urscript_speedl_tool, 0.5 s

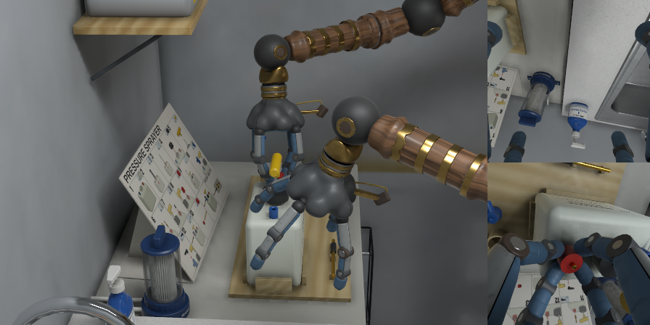R 54 879 1651, 3 95 -31, -65 -22 -72, 24, tips 0 -22 178, 23 0 179, 0 22 179, -21 1 179. L 77 817 1273, -33 93 15, 66 35 -67, 195, tips 0 110 179, 110 0 179, 0 -110 179, -110 0 179. Base. Camera 1084, -1 45 89, 100 3 0

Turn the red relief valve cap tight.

speedl(in_tool([0.002, -0.001, -0.001, -0.28, -0.27, 1.12]), a=5) # right
rq_move(246) # right
set_thumb([0.000, 0.021, -0.015]) # right
set_index([-0.031, 0.001, -0.025]) # right
set_middle([0.001, -0.030, -0.024]) # right
set_ring([0.030, -0.002, -0.024]) # right
speedl(in_tool([0.000, 0.000, -0.001, 0.00, 0.00, 0.00]), a=5) # left
rq_move(0) # left
set_thumb([0.000, 0.000, 0.000]) # left
set_index([0.000, 0.000, 0.000]) # left
set_middle([0.000, 0.000, 0.000]) # left
set_ring([0.000, 0.000, 0.000]) # left
set_base([0.000, 0.000, 0.000])
